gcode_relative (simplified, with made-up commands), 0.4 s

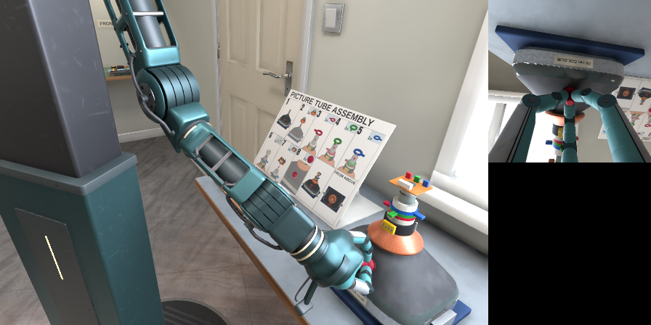R 47 -496 106, 65 -49 -57, 74 59 33, 8, tips 0 -11 151, 10 6 151, -12 7 151. Base. Camera -409 -443 523, 83 33 -45, 37 -93 0

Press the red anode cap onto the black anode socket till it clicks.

G91 G1 X-10.0 Y8.0 Z9.1 A0.0 B0.0 C0.0 S13.0
M100 (thumb) 0.0 -8.7 1.5
M100 (index) 8.9 5.5 3.8
M100 (middle) -9.0 5.5 3.7
M100 (base) 0.2 0.0 0.1
